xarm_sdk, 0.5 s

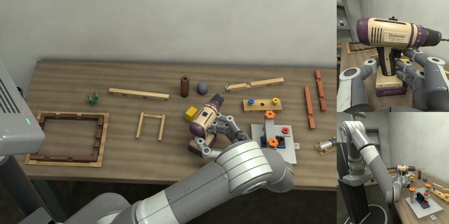R 517 127 105, -14 99 -5, 99 14 2, 35, tips 0 -44 175, 30 33 177, 0 15 175, -30 18 175. Base. Camera -69 -349 1282, 38 43 -82, 74 -67 -1
arm.set_servo_cartesian([516.8, 127.4, 104.7, 155.7, -86.7, 122.5])
arm.set_gripper_position(195)
arm.move_thumb(0.0, -43.8, 175.4)
arm.move_index(30.3, 33.4, 177.2)
arm.move_middle(0.0, 14.5, 174.8)
arm.move_ring(-30.3, 17.7, 174.9)
base.move(0.0, 0.0, 0.0)

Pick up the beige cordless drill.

arm.set_servo_cartesian([545.2, 102.2, 170.8, 256.5, -73.1, 18.7])
arm.set_gripper_position(113)
arm.move_thumb(0.0, -19.6, 169.1)
arm.move_index(30.3, 36.7, 180.2)
arm.move_middle(0.0, 0.4, 169.4)
arm.move_ring(-30.3, 5.4, 169.9)
